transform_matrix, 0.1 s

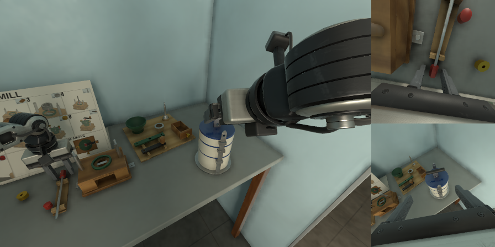R 401 -130 290, 76 2 -65, 3 -100 0, 106. L 504 402 16, 0 0 -100, -41 91 1, 38. Base. Head -4 34. Camera 128 -6 461, 83 -6 -56, -7 -100 0
right matrix: 0.651 0.028 0.759 0.401 0.022 -1.000 0.018 -0.130 0.759 0.005 -0.651 0.290; gripper: 0.106
left matrix: -0.911 -0.412 -0.004 0.504 -0.412 0.911 0.005 0.402 0.002 0.006 -1.000 0.016; gripper: 0.038
base: 0.000 0.000 0.000
head: -0.071 0.594

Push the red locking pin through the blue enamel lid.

right matrix: 0.650 0.028 0.759 0.400 0.022 -1.000 0.018 -0.130 0.759 0.005 -0.651 0.290
left matrix: -0.911 -0.412 -0.004 0.504 -0.412 0.911 0.001 0.402 0.003 0.002 -1.000 0.017
